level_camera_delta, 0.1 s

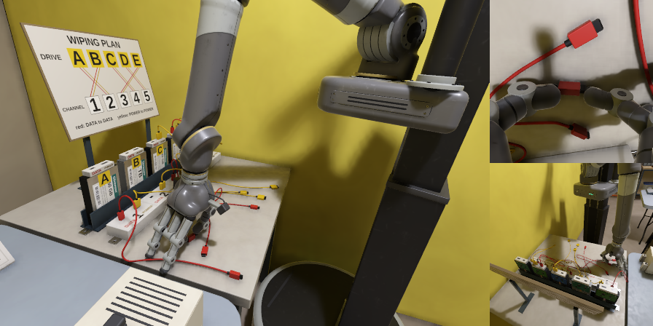R -112 438 514, -8 100 4, -57 -1 -83, 23, tips 0 -23 158, 30 105 172, 0 23 160, -30 100 175. Base. Camera 454, 3 39 92, 100 -8 0

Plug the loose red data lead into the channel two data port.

R511503496499472497485t500502499i500496502m500495498r500500500 B500500500
